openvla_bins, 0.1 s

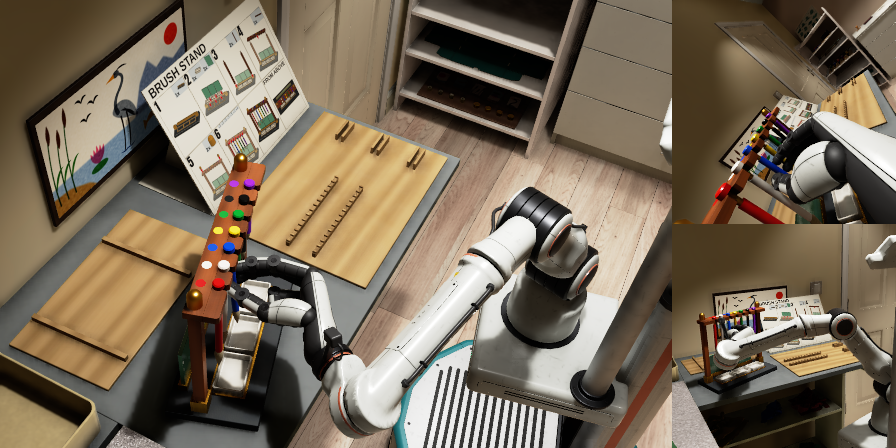R -154 92 1316, -94 -24 24, 34 -66 67, 12, tips 21 50 177, 34 83 178, 9 83 178, -14 61 79, -31 59 72. Base. Camera 2159, 7 -68 -73

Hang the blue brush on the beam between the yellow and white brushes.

129 128 128 128 128 128 40 128 128 128 128 128 128 128 127 128 128 128 128 127 128 129 128 128 128
